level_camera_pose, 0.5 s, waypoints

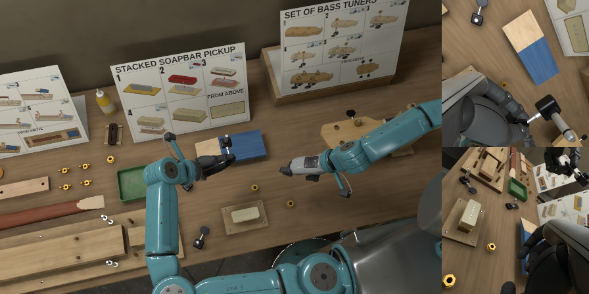R 230 1120 339, 1 100 0, -98 1 22, 23, tips 16 20 106, 16 74 108, 6 44 74. L 19 1000 357, 91 13 40, 11 -99 6, 0, tips 15 -40 124, 24 -55 126, 7 -55 125. Base. Camera 1273, 0 93 36, 100 0 0
R558780335501600500402501522023t500500500i500500500m500500500 L505750339591513540511401506000t500500500i500500500m500500500 B500500500

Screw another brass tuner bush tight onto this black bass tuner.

R555805324500600499410500544020t500502499i500496499m501500500 L480744339590512542511401505000t500484494i498509497m499505498
